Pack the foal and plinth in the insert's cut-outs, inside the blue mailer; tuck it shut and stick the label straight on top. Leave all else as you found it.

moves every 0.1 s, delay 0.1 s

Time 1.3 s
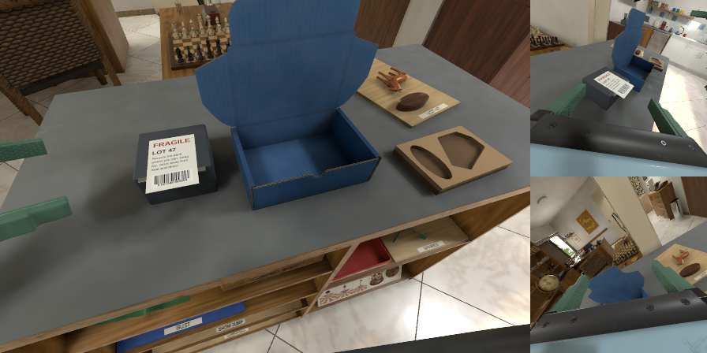C551 R564505316461515591586541531110e646535236 L439554294571531563567498426110e361576204 E493551

hold
R500498500 L500498500
R500492499e500492498 L500492500e501495501
R500484499e500484497 L500485500e501488501
R500478499501500500500e500476495 L500479500501500500500e500482501
R500475499e500470491 L500474499e499478503
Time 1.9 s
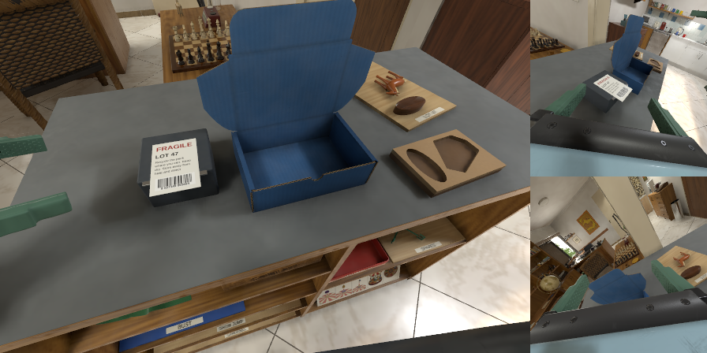C551 R564504317461514591586541531110e645536237 L439553295571531564567498426110e361577205 E493551

R500475499e500471492 L500475499e499478502
R500479499e500475494 L500479500e500480501
R500481500e500476494 L500481501e501482500
R501479500e500475494 L500479500e501481500
R501479499e500474493 L500479499e501480499
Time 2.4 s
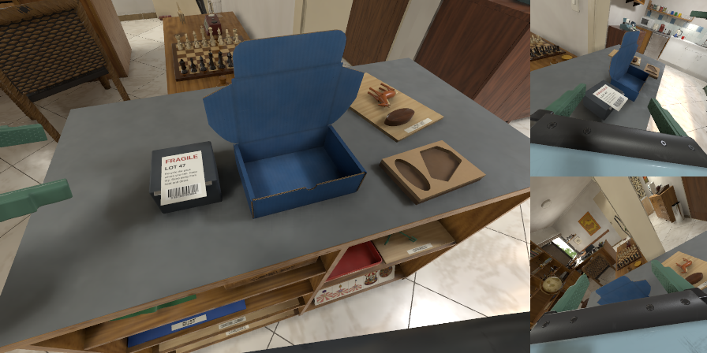C551 R564503320461514591586540531110e645530236 L438552298571530564567499426110e361576210 E493551

R500479499e500472492 L500479500e501479499
R500477500e499469491 L500478500e501478499
R500480500e499469491 L500479500e501479498
R500481500e499468489 L500481500e502479498
R500484501e499467488 L500484500e503481497
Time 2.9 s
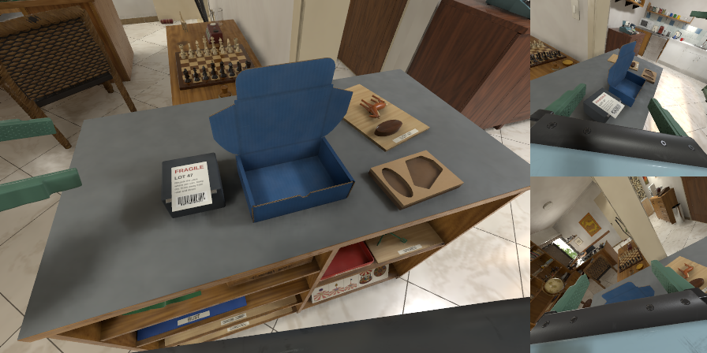C551 R563504324461514591586540531110e644529236 L438553303571530564567498426110e361579214 E493551

R500491502e499471490 L500490501e504485495
R499499503499500500500e499481493 L500498501499500500500
Re499492497 L500502501
R500501501
hold
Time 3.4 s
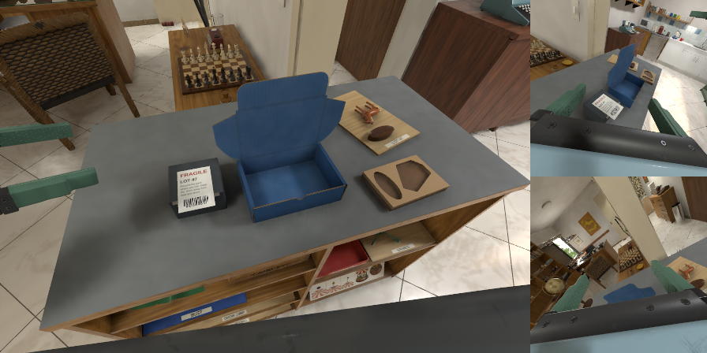C551 R562509330461515591586541531110e643524236 L437558307571531563567497426110e362580216 E493551

hold
R501514501496499497460 L501505505494493503460
R502531503492498493460 L502512510488487505460e491474515
R503544505489497490460 L502514512485484506460e497484527
R504551505487496489460 L500513511484482507460e504495538
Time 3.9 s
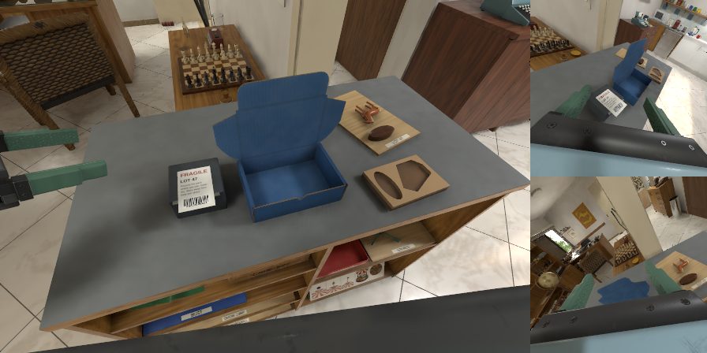C551 R563518331460524589588537529083e643525236 L438561310561542567576493436086e359574220 E493551

R504553505487496489460 L499510509484482507460
R504554505486496488465 L499509505483482507466
R505554505486496488500 L499507501483481507500
R505553504486496488500 L500506498483481507500
R505553504486496488500 L504509494483482507500e520489547
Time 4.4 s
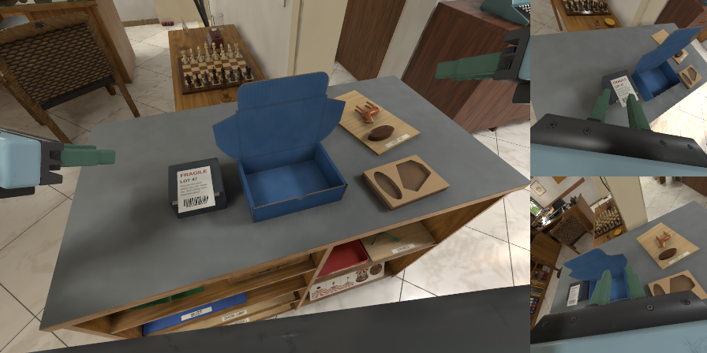C551 R565548334463554575593524528026e642522239 L438567313530569566594488469030e364572243 E493551

R505552504487496488500 L507513490483482508500e518482542
R505552504487496489500 L511520489483482508500e519479539
R505552504486496489500 L515525489484483507500e521482536
R505553504486496488500 L515524491487486505500e519487528
R506553503487496488500 L512519494491490504500e515490519
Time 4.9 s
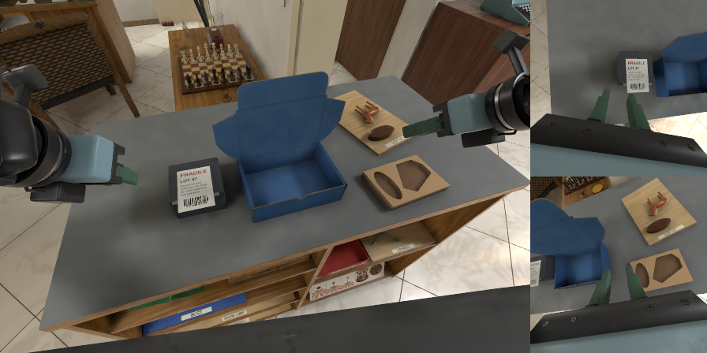C551 R568577336473579555594511531026e635511251 L444576308501588547600497504030e375564266 E493551

R506552503487496489500 L507512497495495502500e508491510
R505551503488496490500 L503505499498498501500e501493503
R504543501491497493500 L501501499499499500500e499496501
R502529501495499496500
R501516500
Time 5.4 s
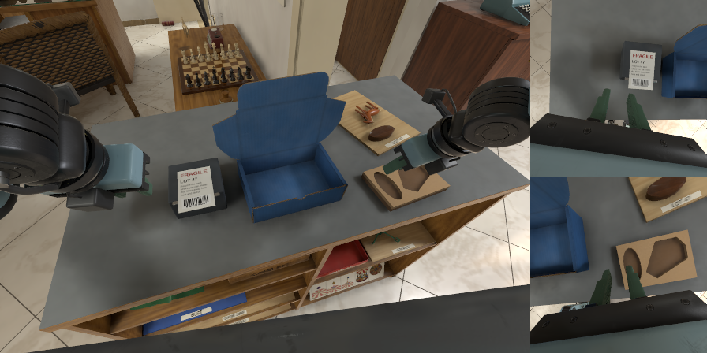C551 R570603338485592536593501536026e623507272 L446581306494591540599501512030e379560271 E493551

R501505500500500499500 L500499500
hold
R500500500
hold
hold
R500514501
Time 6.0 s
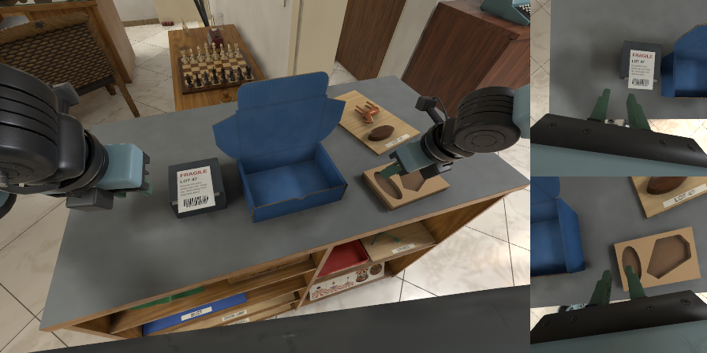C551 R571606338487593535593500536026e621508275 L446581307495591540599501512030e379560271 E493551

R500527502
R499530503
R500526502500500500500
R500522500
R500517500
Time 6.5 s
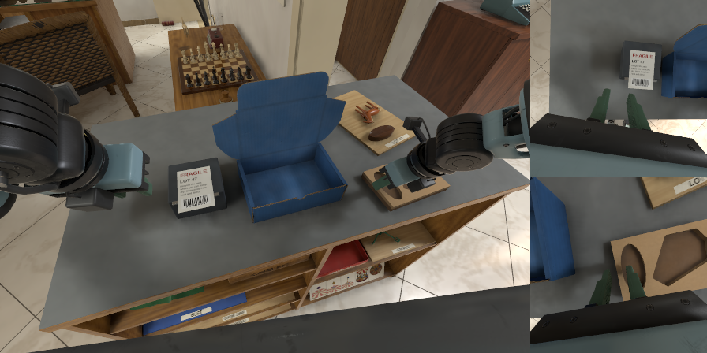C551 R571619339487593535593500536026e619514282 L446581306495591540599501512030e379560271 E493551

R500510500
R500504500
R500501500
hold
hold
R500500500500500500474
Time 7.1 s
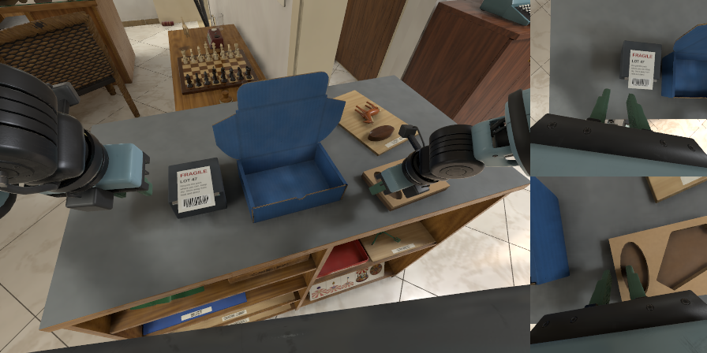C551 R570623339487593535593500536026e618518284 L446581307495591540599501512030e379560271 E493551

hold
R501501500
hold
hold
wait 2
R500490500
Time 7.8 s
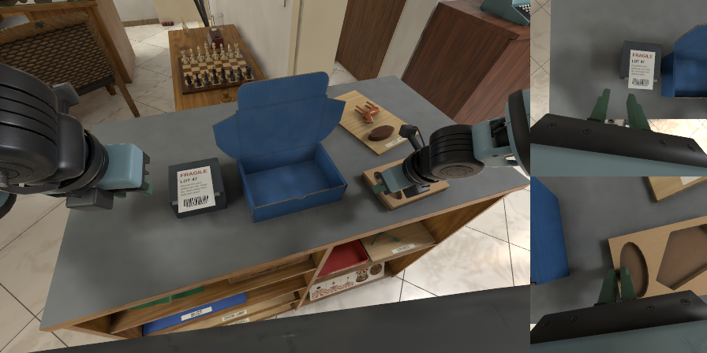C551 R571623339487593535593500536008e618518284 L446581307495591540599501512030e379560271 E493551

R499478499500501499500
R493469496500506499500
R486468492500511500500
R479470488500516500500
R473473485500519500500e490489502
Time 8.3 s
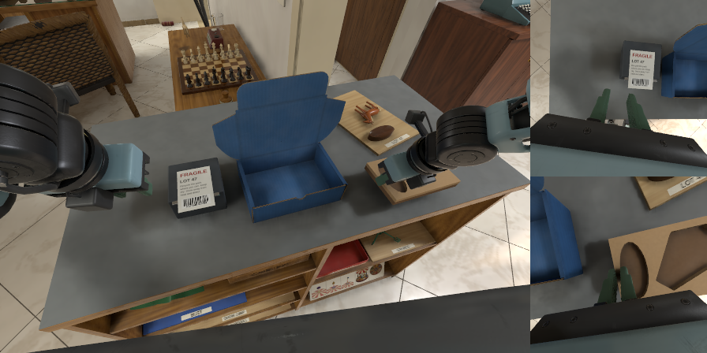C551 R567612337490593536596500527008e618510280 L446581307495591540599501512030e379560271 E493551

R468475482500520500500e490496507
R467478479500520500500e490501511
R468480479500519500500e487505515
R469483479500518500500e486508518
R475487483500515500500e487509517
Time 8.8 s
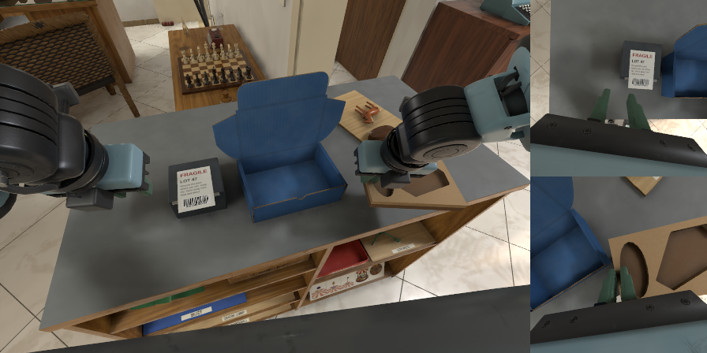C551 R549597326505593537599500487008e610509287 L446581307495591540599501512030e379560271 E493551

R483492487500510501500e491506511
R491496493500505501500e494504506
R497498498500502500500
hold
R500500500
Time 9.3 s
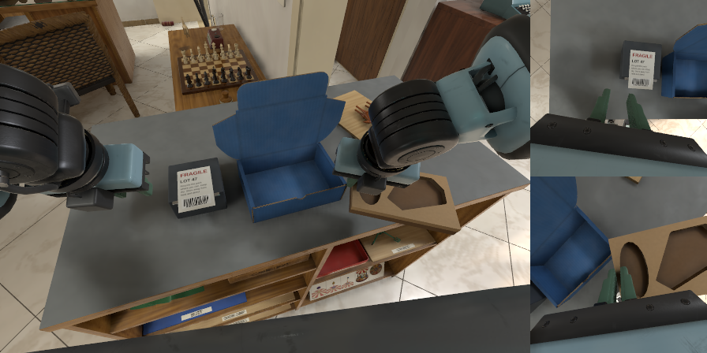C551 R543594321509593536597501474008e607511290 L446581307495591540599501512030e379560271 E493551

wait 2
B500499503
B499496513
B497492527
B496487541
B495483552
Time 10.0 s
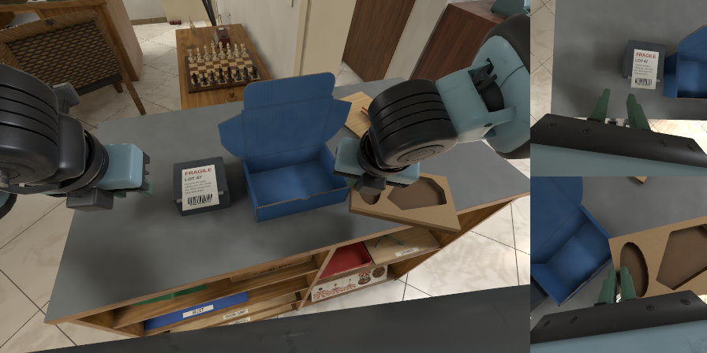C551 R543594321509593536597501474008e607511290 L446581307495591540599500512030e379560271 E493551

B495481561
B495479568
B494478572
B494477573
B494478571
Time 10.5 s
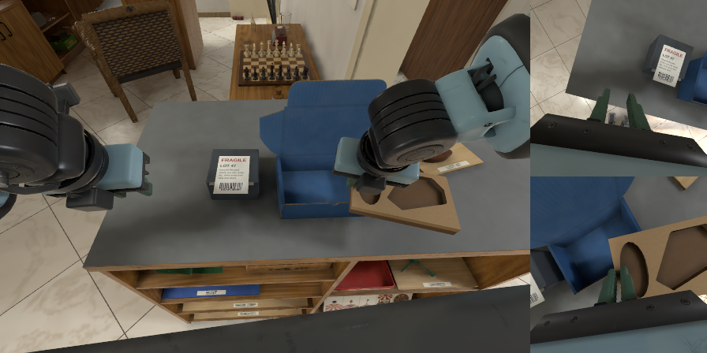C551 R543594321509593536597501474008e607511290 L446581307495591540599500512030e379560271 E493551

B495479566
B495482558
B496485548
B497489536
B498493523
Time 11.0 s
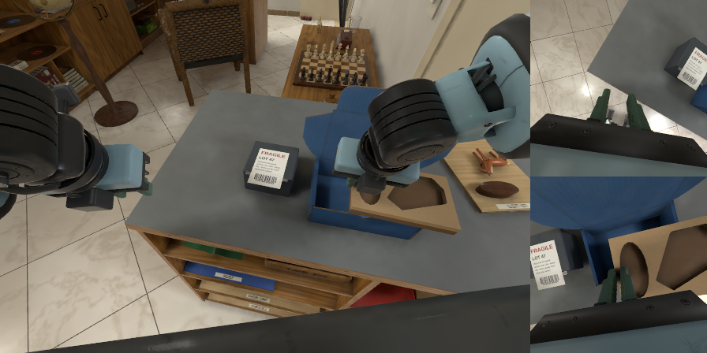C551 R543594321509593536597501474008e606511291 L446581307495591540599500512030e378560270 E493551

B499498510
hold
hold
hold
hold
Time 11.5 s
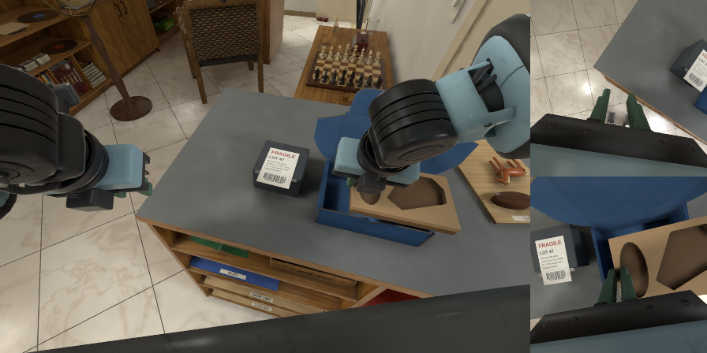C551 R543594321509593536597501474008e607511290 L446581307495591540599500512030e379560271 E493551

E498500
E482496
E457491
E437486
E435486
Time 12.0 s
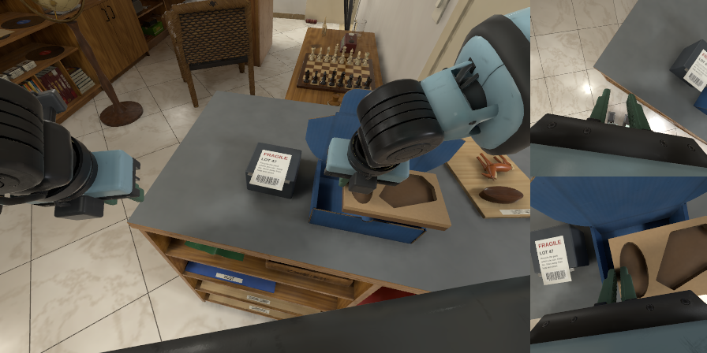C550 R533595325505593537599501484008e600511300 L439581301491591540598501522030e375560258 E487549

E454490
hold
hold
hold
hold
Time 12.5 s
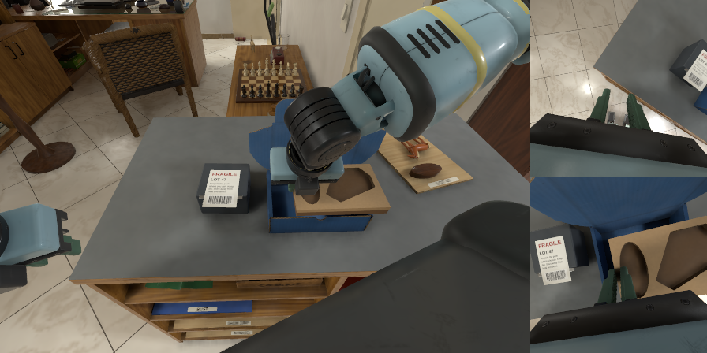C547 R514595329498593537600501504008e584512319 L426582287483591537591501541030e372561233 E476547

hold
hold
R495508498e494508506
R491515499e490517511
R490514514e492518510
R490510528
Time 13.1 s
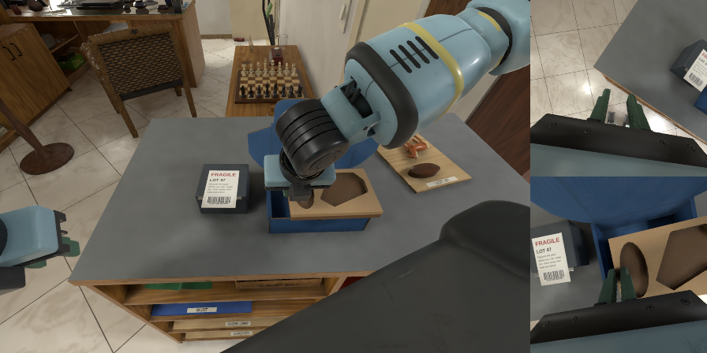C547 R511600331498593537600501504008e581517322 L426582287483591537591501541030e372561233 E476547

R493508527
R496507519
R499504510
R500502504
hold
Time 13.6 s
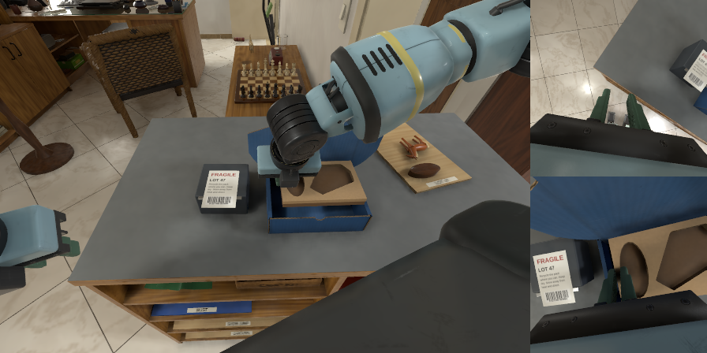C547 R509603340498593537600501504008e580520323 L426582287483591537591501541030e372561233 E476547

hold
hold
R499507500
R499516500499500500500
R500523500
R500525500
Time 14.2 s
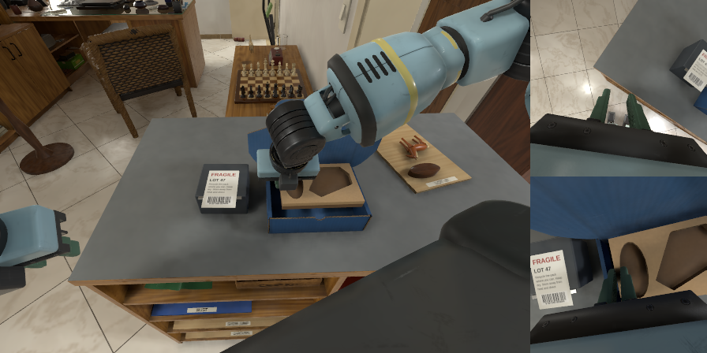C547 R509607340498593536600501504008e579521324 L426582287483591537591501541030e372561233 E476547

R500527500e493516506
R500526499e495519506
R500521499e494513504
R500514500e497509503
R500509500e498505502
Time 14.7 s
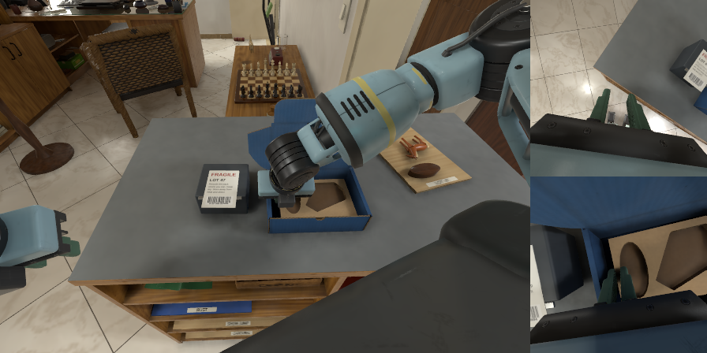C547 R508621340498593536600501504008e575530327 L426583287483591537591501541030e372561233 E476547

R501510499
R499502501
hold
R500501500
hold
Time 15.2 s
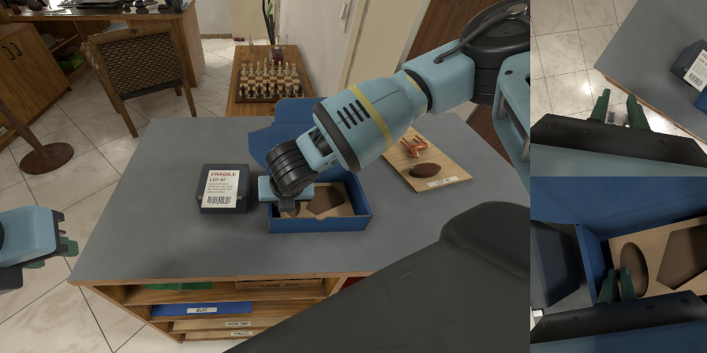C547 R509623340498593537600501504008e574531327 L426582287483591537591501541030e372561233 E476547

hold
R500501500499500500510
R500501500499500500509
hold
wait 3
R500493500
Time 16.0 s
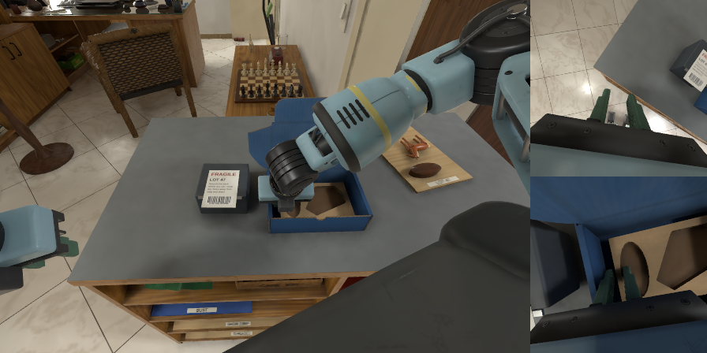C547 R509623340498593536600501504017e574531327 L426582287483591537591501541030e372561233 E476547

R500480500
R502466500500501500500
R506457499500503500500e517478490
R518461496501507500500
R534475492501513500500
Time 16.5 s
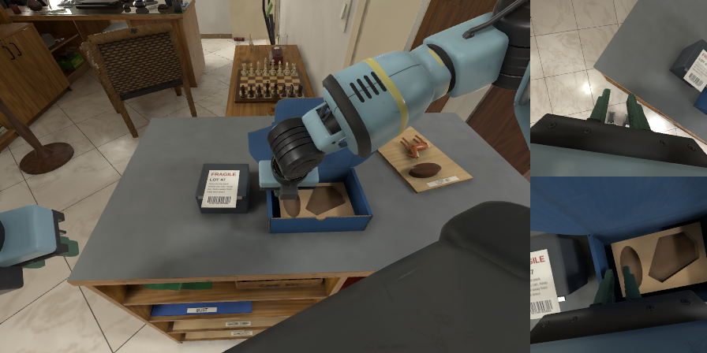C547 R510610340498593536600501502017e579523325 L426582287483591537591501541030e372561233 E476547

R545487490501517499500
R547490491501518499500
R548492492501518499500e540504483
R549494494501518499500e542510481
R550496496501519499500e543512478
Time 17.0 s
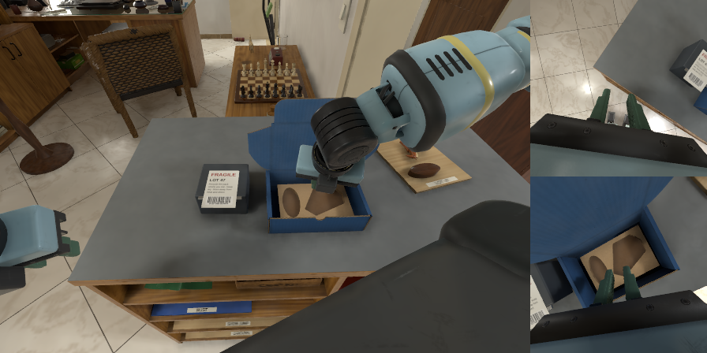C547 R535601335511592537595501470017e603522314 L426582287483591537591500541030e372561233 E476547

R550497498501519499500e540517476
R551499501501518499500
R552500506501518499500
R552502509500518498500
R552503513500518498500
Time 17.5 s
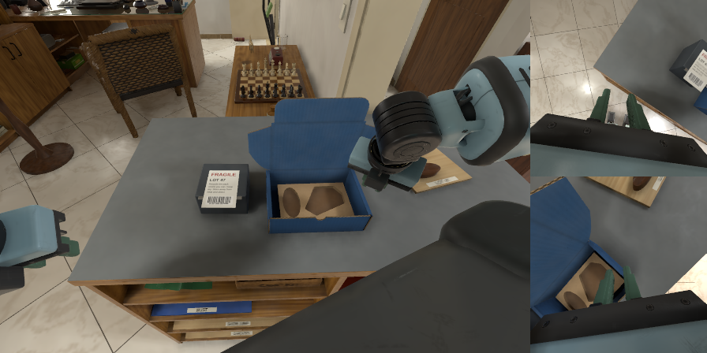C547 R563600336523592532579501439017e625535299 L426582287483591537591500541030e372561233 E476547

R551504517501517498500
R550504520501517498500
R548504524501518498500
R546503527501518498500
R545502530501518498500
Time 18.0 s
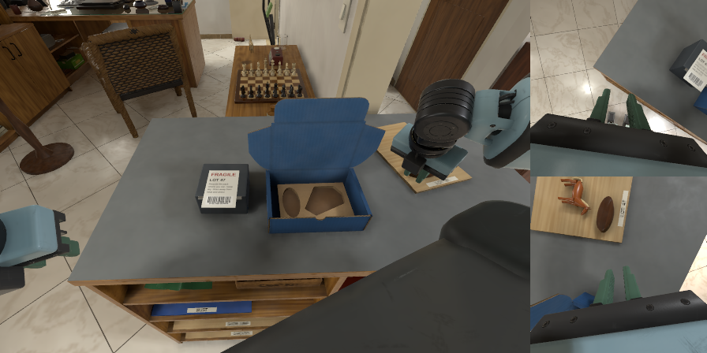C547 R590602346534591523555500417017e633548288 L426582287483591537591500541030e372561233 E476547

R542501533501518498500
R539500536501518498500
R536501538501518498500e487479520
R530504533501515498500e486482521
R520508524501510499500e486488518
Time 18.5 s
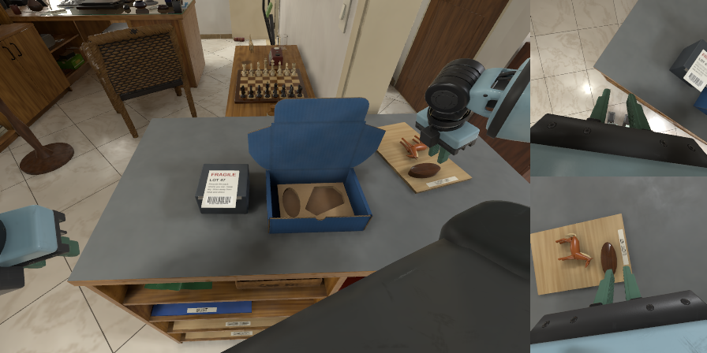C547 R611603364542590510525500403017e628540295 L426582287483591537591501541030e372561233 E476547

R510508515501506499500e491493512
R505506507e494498507
hold
hold
hold
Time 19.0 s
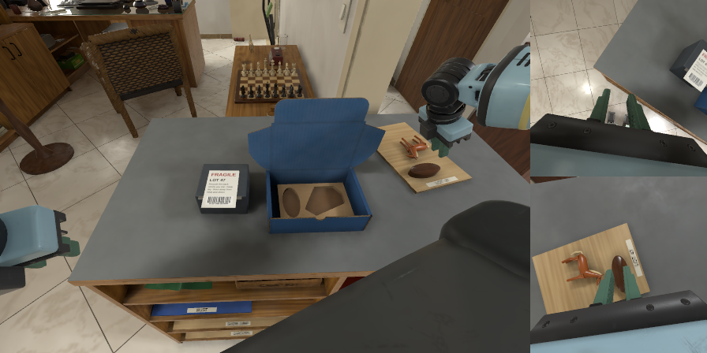C547 R615606369543590507517500401017e625538299 L426582287483591537591501541030e372561233 E476547

R500509501500500500536
R500518501500499501500
R500522501
R500521501500499500500
R499519500
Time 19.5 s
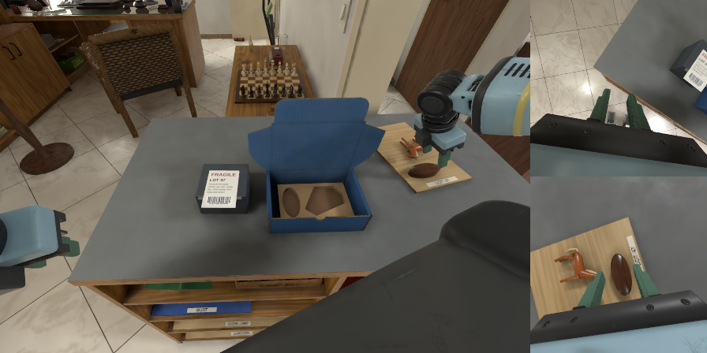C547 R615615370543590508518500402053e624539301 L426582287483591537591501541030e372561233 E476547

R499517500
R500515500
R501513500
R500508500
hold
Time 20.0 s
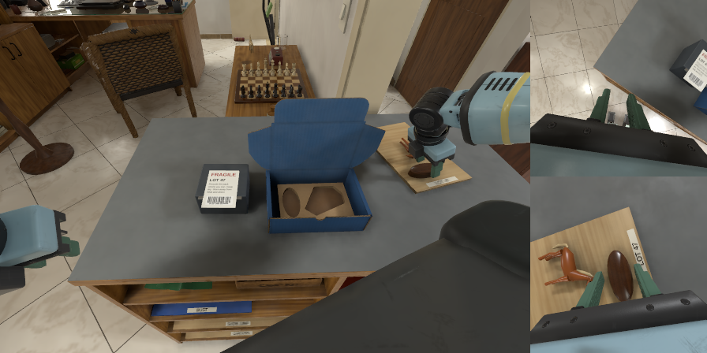C547 R615622370543590508518500402053e622539303 L426582287483591537591501541030e372561233 E476547

R500500500
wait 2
R500500499500499500460
R499500499500498500460
R499500499500499500460
R500500500500500500460
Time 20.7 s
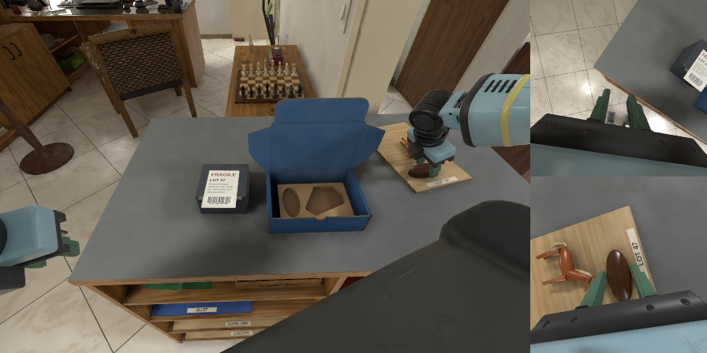C547 R615622370543590509520500402041e622540303 L426582287483591537591501541030e372561233 E476547

hold
hold
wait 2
R500486500
R498472498500498500500
R490469490501491500500
